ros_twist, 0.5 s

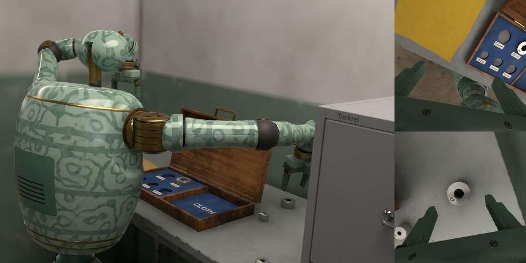R 606 -446 927, 12 24 -96, 91 -41 1, 79. L 443 223 1162, 0 0 -100, 0 -100 0, 110. Base. Camera -869 -1065 1474, 79 56 -23, 59 -81 5

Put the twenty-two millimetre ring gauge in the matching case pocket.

right_twist: {linear: {x: 0.008, y: 0.025, z: -0.078}, angular: {x: 0.00, y: 0.00, z: 0.00}}
right_gripper: {position: 0.079}
left_twist: {linear: {x: 0.000, y: 0.000, z: 0.000}, angular: {x: 0.00, y: 0.00, z: 0.00}}
left_gripper: {position: 0.110}
cmd_vel: {linear: {x: 0.000, y: 0.000}, angular: {z: 0.000}}
